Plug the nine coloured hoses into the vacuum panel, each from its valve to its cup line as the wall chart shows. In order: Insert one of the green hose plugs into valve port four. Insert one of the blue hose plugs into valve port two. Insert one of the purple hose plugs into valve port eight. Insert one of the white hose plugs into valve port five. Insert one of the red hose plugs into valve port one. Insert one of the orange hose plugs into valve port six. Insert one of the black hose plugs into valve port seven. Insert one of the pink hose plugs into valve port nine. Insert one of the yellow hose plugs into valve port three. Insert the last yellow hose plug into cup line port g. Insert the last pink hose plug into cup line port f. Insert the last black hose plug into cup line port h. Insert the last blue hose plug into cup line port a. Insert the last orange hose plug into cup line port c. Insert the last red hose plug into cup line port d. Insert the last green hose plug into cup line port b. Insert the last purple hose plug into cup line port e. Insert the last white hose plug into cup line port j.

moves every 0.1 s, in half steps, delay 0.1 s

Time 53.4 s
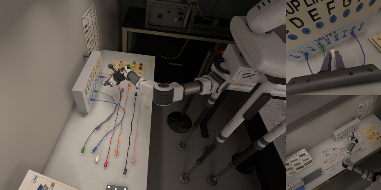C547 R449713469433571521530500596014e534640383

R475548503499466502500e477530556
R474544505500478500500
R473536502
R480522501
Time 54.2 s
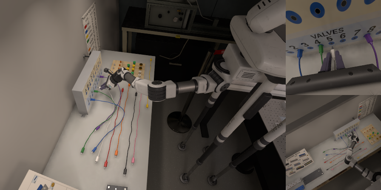C547 R442724470430571507510500600014e529648395

hold
hold
R494498500
R485498500500498500500
R480498502
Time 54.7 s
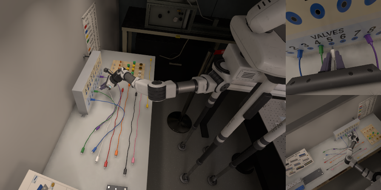C547 R441724470430571507510500599014e529648395

R481500503
R482500501
R480498502
R475500503
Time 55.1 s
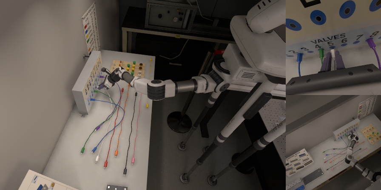C547 R437724470430571507509500600014e528649399

R475500503499500502500
R476500501
R482500501
hold
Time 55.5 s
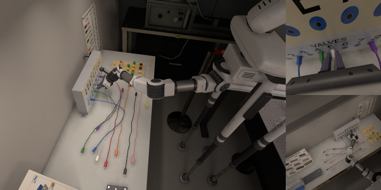C547 R435724470431572506509500600014e528650400

hold
R491500501
R500500500
R501498498
hold
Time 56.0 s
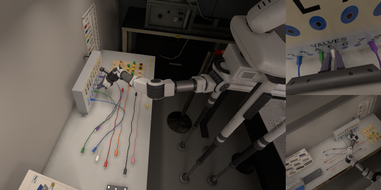C547 R435724470430571506509500600014e528650400

R500498500
hold
R500498500499500502510
hold
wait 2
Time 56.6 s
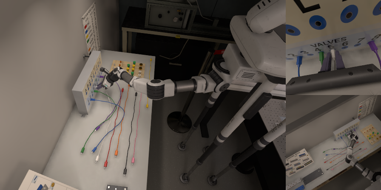C547 R435724470430571506509500600014e528650399

hold
hold
R503500499
R513486499500504500500
